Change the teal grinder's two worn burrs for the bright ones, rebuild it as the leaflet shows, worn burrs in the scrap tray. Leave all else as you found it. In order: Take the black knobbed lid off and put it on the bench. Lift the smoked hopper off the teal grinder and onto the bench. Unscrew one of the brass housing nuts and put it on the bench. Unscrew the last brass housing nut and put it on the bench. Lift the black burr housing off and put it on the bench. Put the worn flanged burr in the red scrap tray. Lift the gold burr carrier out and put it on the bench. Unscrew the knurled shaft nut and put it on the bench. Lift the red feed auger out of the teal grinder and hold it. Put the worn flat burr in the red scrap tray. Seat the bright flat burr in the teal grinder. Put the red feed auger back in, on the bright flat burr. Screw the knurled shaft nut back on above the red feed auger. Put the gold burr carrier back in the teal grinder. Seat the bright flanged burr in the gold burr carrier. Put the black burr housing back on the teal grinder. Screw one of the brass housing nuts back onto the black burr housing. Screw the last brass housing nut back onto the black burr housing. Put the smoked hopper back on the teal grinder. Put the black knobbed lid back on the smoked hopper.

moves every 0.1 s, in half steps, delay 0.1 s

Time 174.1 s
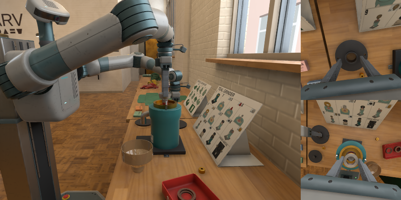C514 R516546459500600500501500400057e489478378 L537600531500600500501500400074e475508584

hold
R497498497 L499496497
R498498495 L498496495
hold
R498496495 L498496495
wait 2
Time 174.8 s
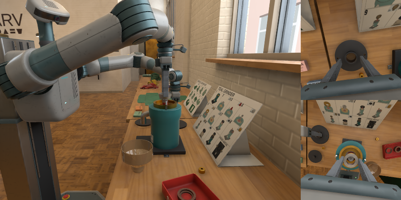C514 R516546458500600500501500400057e489478377 L537600531500600500501500400074e475507583

hold
R496498498
R498502499
R498506499
R498510499e502502505
R498510499e502502505
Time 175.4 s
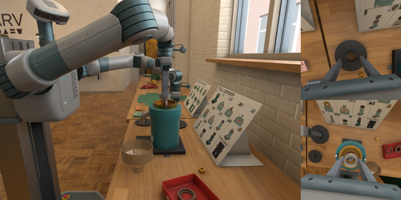C514 R516547458500600500501500400057e489478377 L537600530500600500501500400074e475507583

R498510499
R498510499
R498512499
R498512499
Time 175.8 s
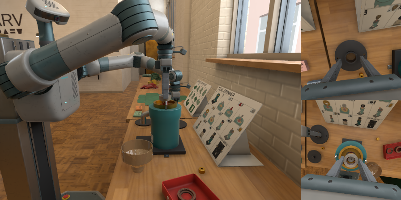C514 R516549459500600500501500400057e489478378 L537600530500600500501500400074e475507583

R497512497
R497510497
R497510497
R498510499
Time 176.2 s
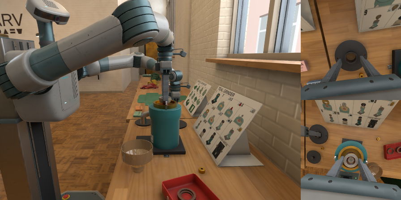C514 R516551459500600500501500400057e489480377 L537600530500600500501500400074e475507583

R498512499
R498512499
R496512498
R496510498
